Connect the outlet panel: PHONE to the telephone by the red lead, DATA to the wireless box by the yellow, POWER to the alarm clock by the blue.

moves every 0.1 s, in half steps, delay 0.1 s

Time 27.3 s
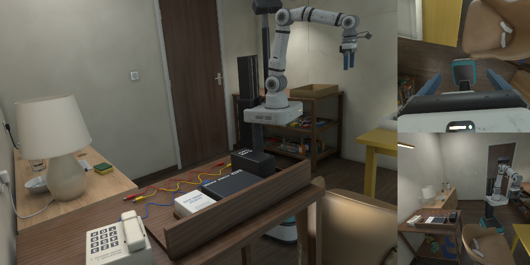C516 R697542625500600499436500424110e634462689

hold
R508500509500498500500
R520502523500494500500
R538504550499486499500
R557504579499476499500
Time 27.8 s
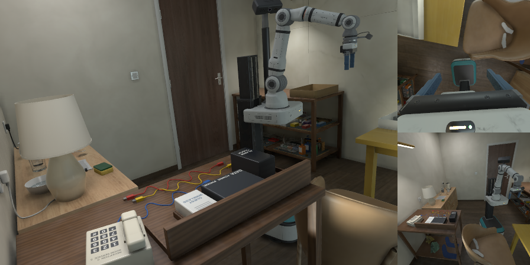C516 R700543628500600499438500422110e634462689

R567506603499468496500
R568508615499462496500
R562508624499456496500
R555508628499450496500
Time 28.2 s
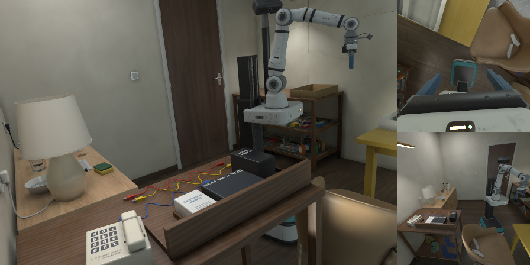C516 R713544648503600498458499409110e635462694

R546508631500446494500
R538508633502444493500
R528508638502442493500
R519508640502438493500
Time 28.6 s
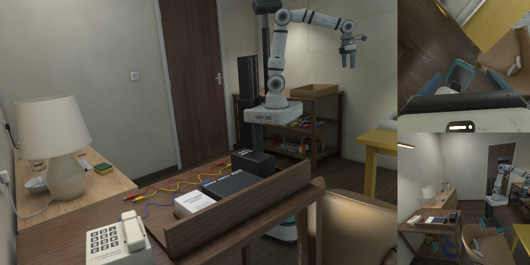C516 R722546675507600499494499400110e633461699

R510508639503434494500
R500508640504434493500
R491510640504432493500
R481508641506432494500
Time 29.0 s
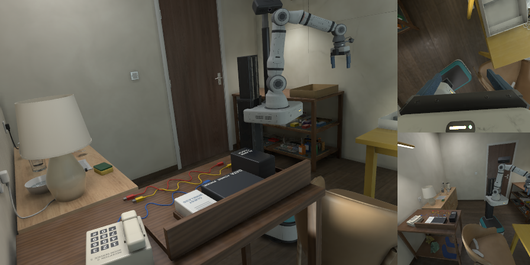C516 R724548703511599504538499408110e630461702

R471508637506430494500
R463508634507430496500
R452510631507430496500
R443508631507432496500
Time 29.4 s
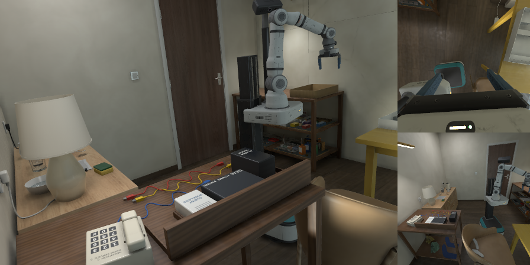C516 R718549731510599512577499437110e627461704

R433508626509434497500
R425508621509434497500
R415510613508436500500
R407510608507440502500
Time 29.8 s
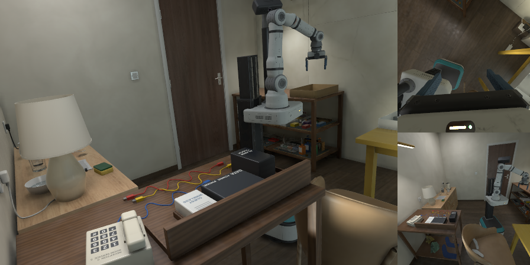C516 R704551756505598519598499478110e625461705

R400508601507444502500
R394508592507448502500
R394508581507456502500
R402508565504464501500
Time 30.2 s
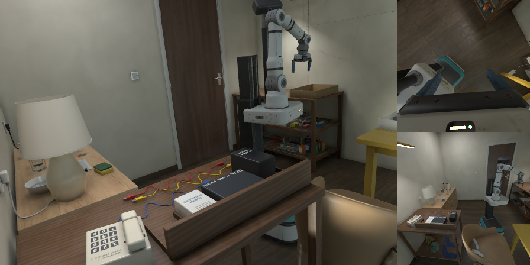C516 R684553776497597523599500516110e623461705

R422506548504474501500
R446504530503484503500
R470502515501492501500
hold
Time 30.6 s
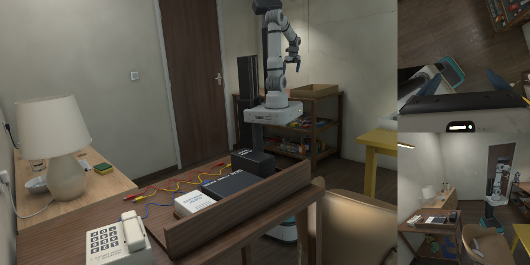C516 R670554785492597524595500532110e622461705

hold
hold
hold
hold
B500500498
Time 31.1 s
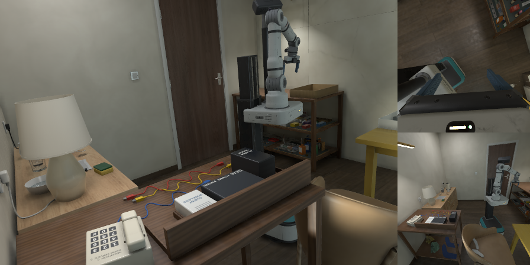C516 R669555785492597524595500532110e622461704

B500500494
B500500488
B500500478
B500500469
B500500460
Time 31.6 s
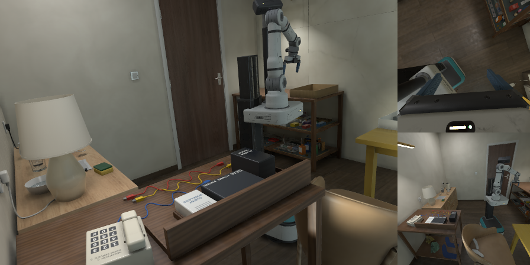C516 R670554784492597524595500530110e622461704

R500500500 B500501452
R501500499 B499501444
B499501436
R500500500 B499502430
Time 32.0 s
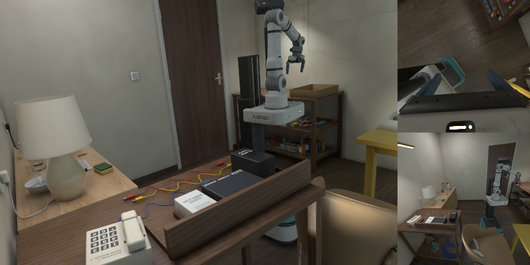C516 R677554777495597525598500521110e621461703

B500502423
B500503416
B499504409
R501500501 B499504403
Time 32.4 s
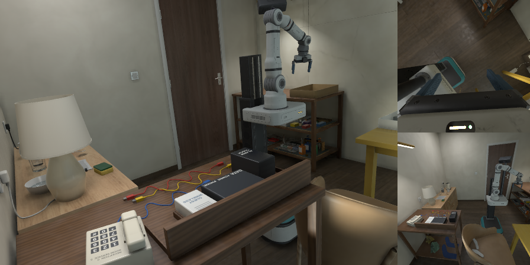C516 R686554766499597526600500506110e619461701

B499505398
B499506396
B500506393
B500507389
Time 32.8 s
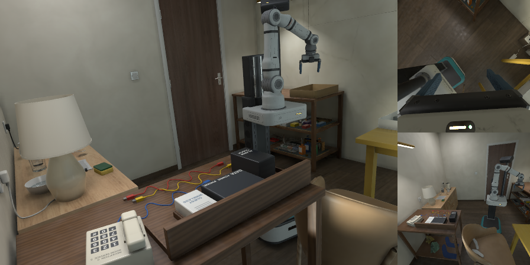C516 R694555748504597525599500484110e615461699

R499498493 B496512389
B497510393
B501506398
B500509392
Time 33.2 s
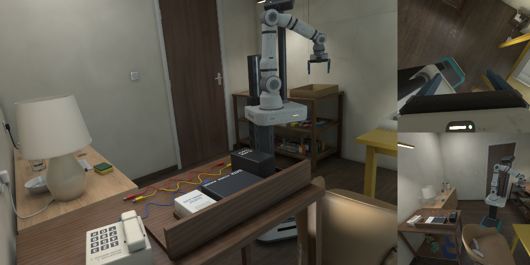C516 R700555725510597523591500459110e611461698

B498513392
B500509392
B500509386
B496515392
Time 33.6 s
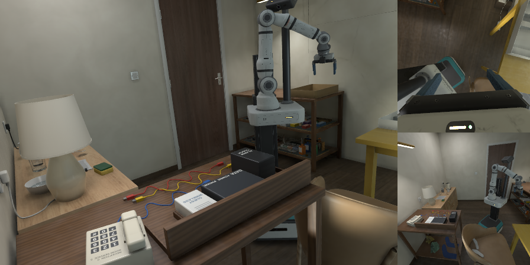C516 R698554699516597520578500437110e606461697

B498511398
B499508400
B497512400
B498513403
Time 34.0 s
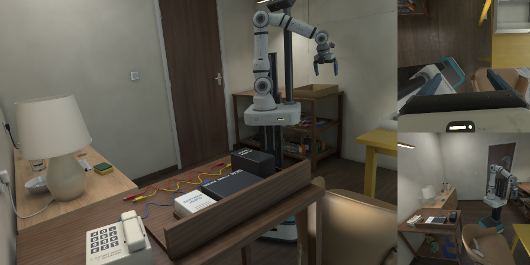C516 R691553676522596515558499419110e603461699

B502507411
B501510408
B499514415
B501510423
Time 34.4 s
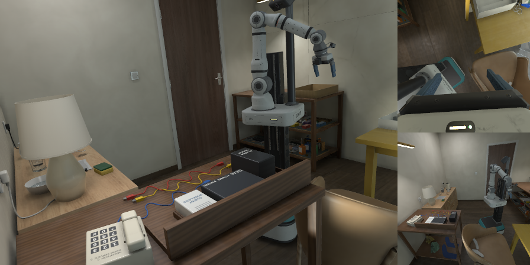C516 R684554659524597510538500408110e600461701

B502509421
B500514428
R517506500 B502512435
B503510439
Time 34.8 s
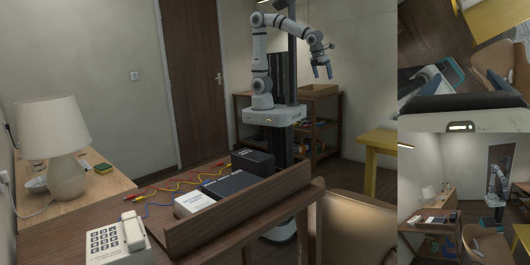C516 R674555647525597505521500402110e599461703

B503513443
R507502499 B503514448
B504512452
B503513456
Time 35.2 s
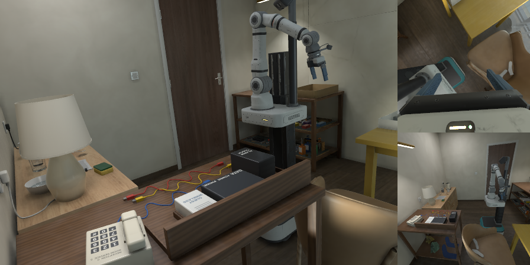C516 R665555641525597502510500400110e597461705

B502515464
B502514471
R499500501 B501514478
B501515486
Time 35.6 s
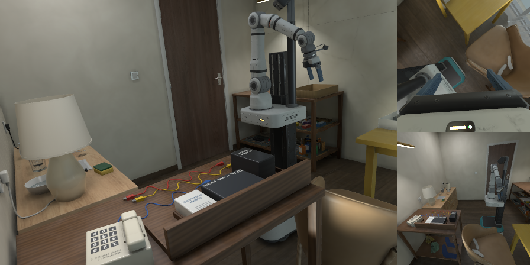C516 R659554637526597501503500400110e596461706

R504500501 B503515492
B507515494
B512515494
B517514494
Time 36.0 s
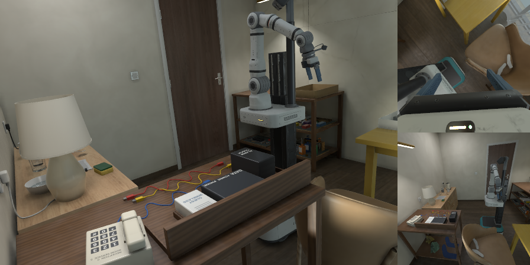C516 R657554636526597500502500400110e595461706

B521514490
B525513486
B529512484
B533512483
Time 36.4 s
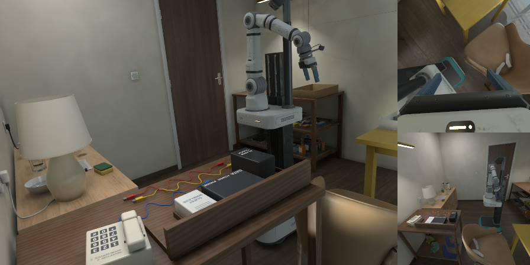C516 R651554632525597501504500400110e588461701

R499500499 B537511482
B540510481
B544510481
B547509481
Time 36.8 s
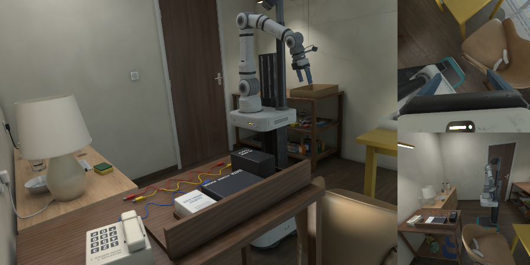C516 R638554623526597501504500400110e576461692

B551508481
B553508481
B556507481
B558506481
